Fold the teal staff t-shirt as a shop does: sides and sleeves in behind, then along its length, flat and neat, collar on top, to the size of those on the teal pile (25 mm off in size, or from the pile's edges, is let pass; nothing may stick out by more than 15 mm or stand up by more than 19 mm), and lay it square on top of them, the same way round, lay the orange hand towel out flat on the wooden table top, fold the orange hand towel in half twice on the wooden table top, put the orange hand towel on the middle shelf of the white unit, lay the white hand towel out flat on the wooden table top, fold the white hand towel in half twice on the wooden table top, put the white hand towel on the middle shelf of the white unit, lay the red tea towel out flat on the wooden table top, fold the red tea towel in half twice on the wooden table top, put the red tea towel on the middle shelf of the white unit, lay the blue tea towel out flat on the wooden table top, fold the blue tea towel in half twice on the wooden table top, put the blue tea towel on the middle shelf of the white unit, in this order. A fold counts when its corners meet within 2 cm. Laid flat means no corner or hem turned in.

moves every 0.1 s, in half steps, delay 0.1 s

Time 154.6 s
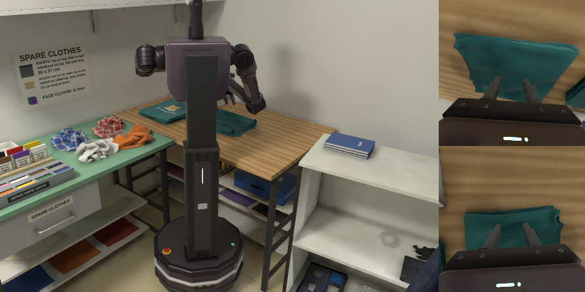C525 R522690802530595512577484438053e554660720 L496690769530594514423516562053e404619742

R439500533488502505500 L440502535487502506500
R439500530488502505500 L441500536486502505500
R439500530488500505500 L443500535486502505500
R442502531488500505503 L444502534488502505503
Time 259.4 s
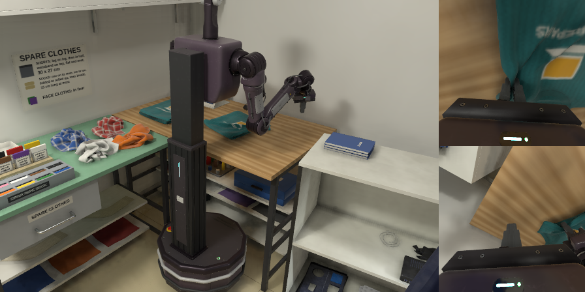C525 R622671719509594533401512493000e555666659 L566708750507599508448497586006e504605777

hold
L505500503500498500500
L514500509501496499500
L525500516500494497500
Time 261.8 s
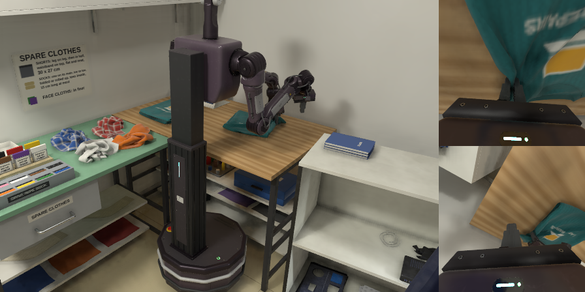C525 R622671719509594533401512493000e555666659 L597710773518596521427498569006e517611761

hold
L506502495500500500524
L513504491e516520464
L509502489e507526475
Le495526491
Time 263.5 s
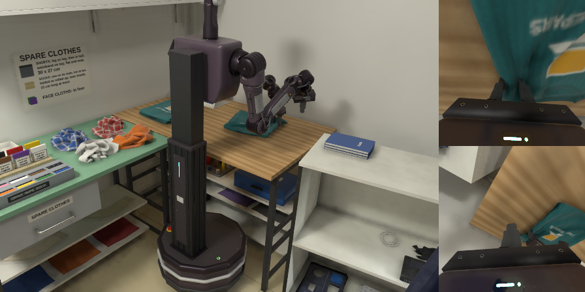C525 R622671719509594533401512493000e555666659 L599711771517596521427498569030e508633757

L506500495e502510485
R497498500500498500500 L510498491
R497498500500492497500 L509492492
R497498500498486494514 L500488497500500500500
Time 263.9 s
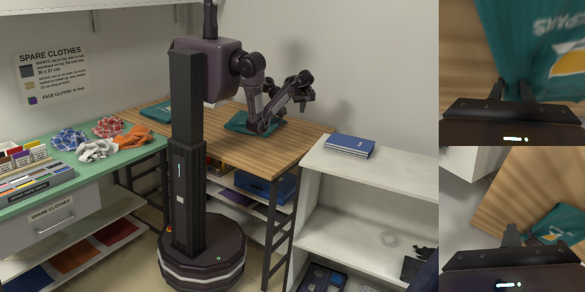C525 R622671719509594533401512492000e554666660 L601711770518596522427498569046e509634754

R496498501495476491506 L496484498
R497498503495470488507 L494480500
R500500503495468488500 L496478498
R500500503495468488495 L496480498
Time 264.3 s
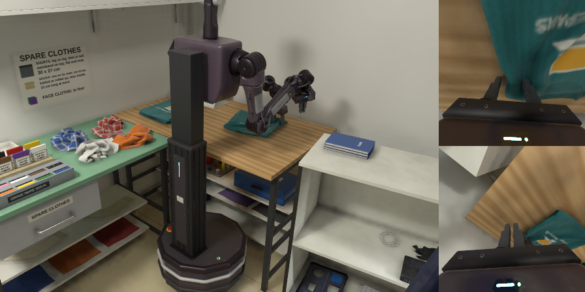C525 R622671720509594532406518473014e554666660 L601707770518596521427498569046e508634755

R501500504495468488500 L496480498
R500500506495468488500 L494480500
R500500506495466488500 L494480500
R500500506495466488503 L494480500
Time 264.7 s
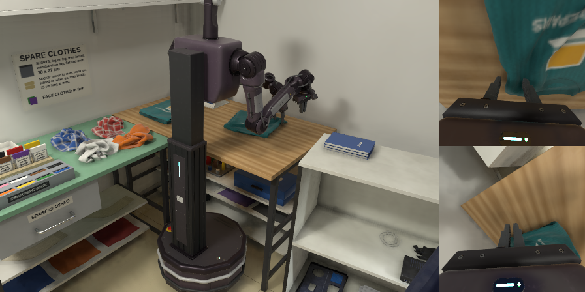C525 R623672721509595530419525446006e553666662 L601703770518596521427498569046e508634756

R501500507495468488500 L494480500
R501500507495468488503 L493480498
R499500508495468488500 L493482498
R499500508497468487500 L491482502500498500500
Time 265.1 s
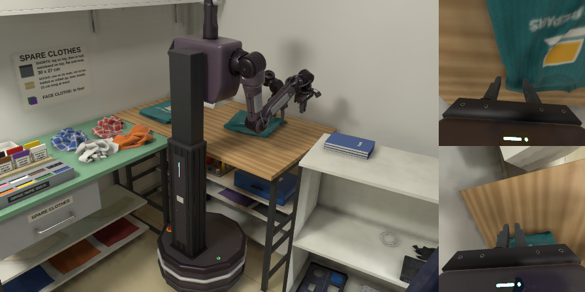C525 R623672722510595529435528429012e553665664 L600699770518596522427498569046e508634756

R499502511497468487500 L486480505500496500500
R498502515495468488505 L480478510501496499500
R496502520495468488500 L474480515500496497500
R495502521497468487500 L469478522500496497500
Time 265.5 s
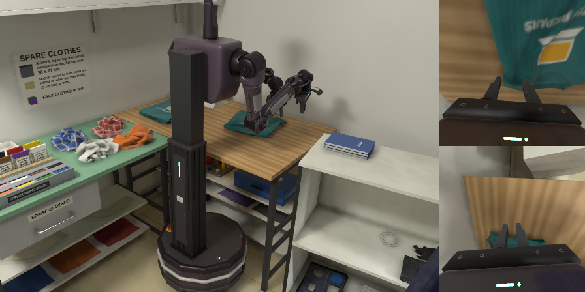C525 R624673726512595528460531414017e553665665 L596695772518596522425499567046e505636758

R494504524497468487500 L465480523500496500500
R494504524495468488505 L462478526500496500500
R494506527495468488500 L459480529501496499500e478526496
R494506529497468487503 L454480533501496499497e475536484
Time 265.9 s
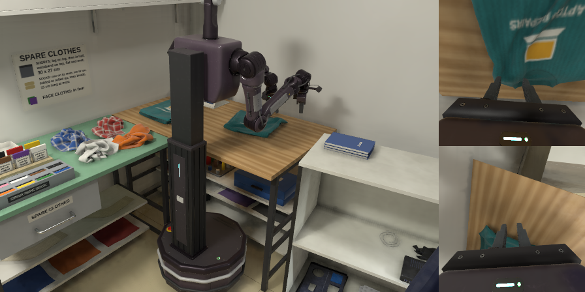C525 R623674731513595528483530406022e552665667 L590691777518596523424499565046e500641758

R492506531497468487500 L451482533500496500500e477534477
R491504532497468487500 L451484535500496500497e479532473
R490506533497468487500 L451486535501496499497e479530473
R491508535497468487505 L451488535503496500500e479528476
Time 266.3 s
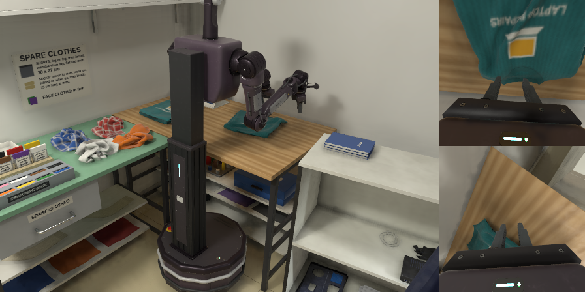C525 R622676739516594529513527405025e552665669 L578687786519595524422500562043e495649752

R491508535495468488500 L453490534503494500500e479524479
R490508533495468488500 L453492534e477522486
R490508533495468488500 L453496534501496499500e475518493
R489510536495468488504 L455498534501494499500e473514500
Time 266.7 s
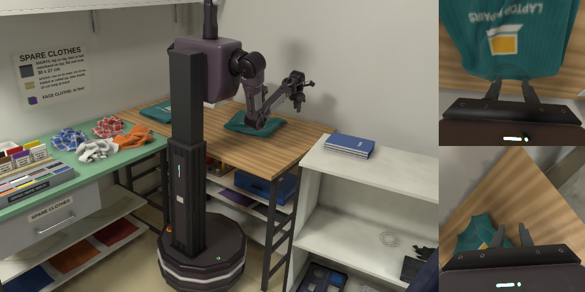C525 R620678746517594529535522409030e553664671 L570686793518595525420499560043e490655747

R488512538495468488500 L457498536501494499500e472514501
R486514539495468488503 L457500536501494499500e471512504
R483516542494468490500 L454502536501494499500e475508508
R482518546494468490500 L452502537501494499500
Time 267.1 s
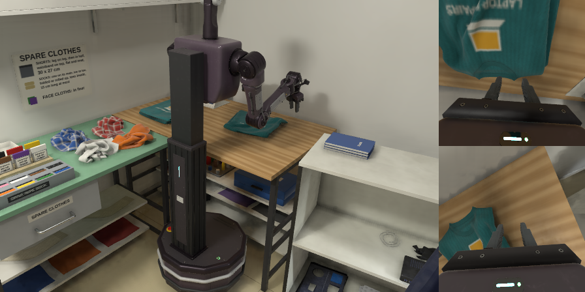C525 R618682755518594529558514420037e556663673 L560686801518595527417500556043e484658746

R480518547495466488500 L452504540500494497500
R480518550495466488504 L452506540500494497500
R477520550494468490500 L451508541501494499500
R479520548495470491500 L452508540501494499500
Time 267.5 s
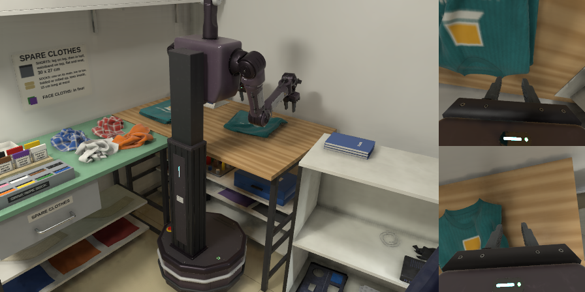C525 R613687767518594529579503439041e559661677 L549688812518594528414501552043e478659748

R482516540496476493500 L461506532501496499500
R487510528498482494500 L473504521501496499500
R494504511 L487502509
hold
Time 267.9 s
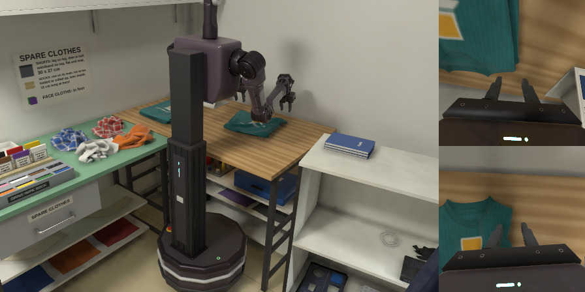C525 R610690774518594529587498450041e561659679 L543690817518594529413501549043e474660749

hold
R500498497
L499498499
hold
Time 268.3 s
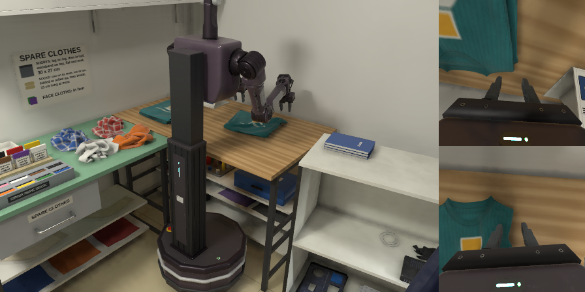C525 R610690774518594529587499450041e561659679 L543690817518594529413501549043e474660750

R501506504 L503506503
R505518512503504500500 L507518507499498499500
R509534519504510502500 L510532515499496499500
R513546526505512503500 L516544521499494496500
